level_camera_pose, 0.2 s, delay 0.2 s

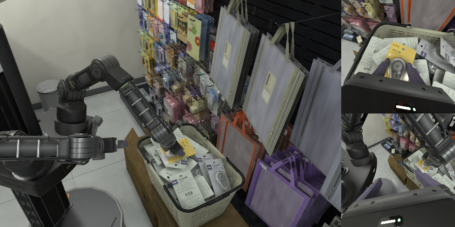R -220 695 720, 8 67 74, 100 -9 -2, 110. L 40 907 913, 29 82 49, 58 26 -77, 57. Camera 1843, 0 61 79, 100 -1 0
R445674430508567574600491498110 L510727478529582549558526423057

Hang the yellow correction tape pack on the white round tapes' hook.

L510724478529582549558526423051
